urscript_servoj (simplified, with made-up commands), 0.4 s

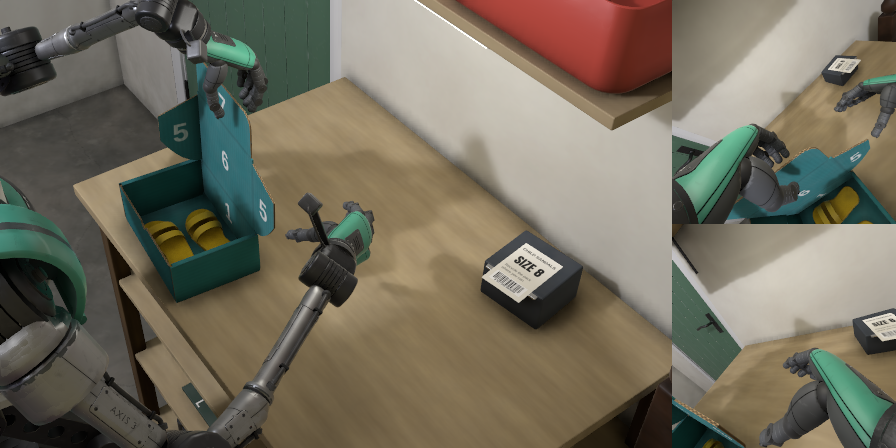R joints 27 30 -35 95 68 -37 38, 534 -6 957, -5 86 -50, 100 5 0, 92, tips 15 -7 124, 21 100 125, 4 100 125, -12 101 122, -28 100 105. L joints 54 44 -37 120 47 -100 45, 476 162 1097, -4 1 -100, -100 7 4, 36, tips 15 -21 124, 21 -72 125, 4 -71 125, -13 -71 122, -27 -74 109. Torso joints 325. Base. Camera -7 -960 1978, 37 63 -68, 86 -51 0
right: servoj([0.4726, 0.5164, -0.6093, 1.6533, 1.1841, -0.6452, 0.6621])
right: rq_move(10)
right: set_thumb([0.015, -0.007, 0.124])
right: set_index([0.021, 0.100, 0.125])
right: set_middle([0.004, 0.100, 0.125])
right: set_ring([-0.012, 0.101, 0.122])
right: set_little([-0.028, 0.100, 0.105])
left: servoj([0.9464, 0.7634, -0.6521, 2.0992, 0.8228, -1.7468, 0.7822])
left: rq_move(159)
left: set_thumb([0.015, -0.021, 0.124])
left: set_index([0.021, -0.072, 0.125])
left: set_middle([0.004, -0.071, 0.125])
left: set_ring([-0.013, -0.071, 0.122])
left: set_little([-0.027, -0.074, 0.109])
set_torso([0.325])
set_base([0.000, 0.000, 0.0000])

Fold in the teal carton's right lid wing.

right: rq_move(9)
right: set_index([0.021, 0.101, 0.125])
left: rq_move(190)
left: set_thumb([0.015, -0.026, 0.124])
left: set_index([0.021, -0.066, 0.125])
left: set_middle([0.004, -0.063, 0.125])
left: set_ring([-0.013, -0.062, 0.122])
left: set_little([-0.027, -0.066, 0.109])
